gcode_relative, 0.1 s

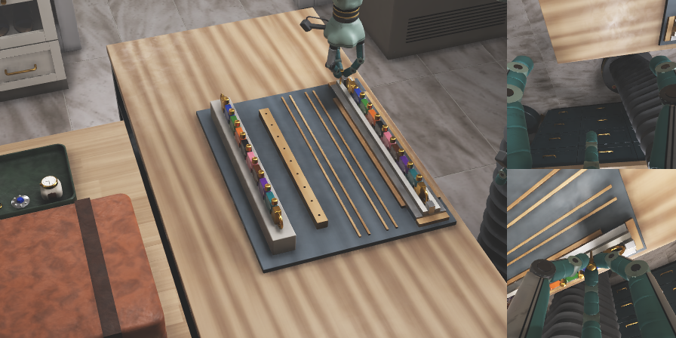R 324 -508 998, 0 -1 -100, -99 -13 0, 7, tips 0 -12 146, 10 6 146, -10 5 146. L 519 153 1175, 0 0 -100, 0 -100 0, 142, tips 0 82 147, 71 -41 147, -71 -41 147. Base. Camera 1487 592 2136, -46 -57 -67, -77 64 -2

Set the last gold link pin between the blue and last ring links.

T1 G91 G1 X-7.6 Y3.2 Z-0.2 A0.0 B0.0 C0.0 S0.0
T2 G91 G1 X-0.3 Y0.0 Z0.1
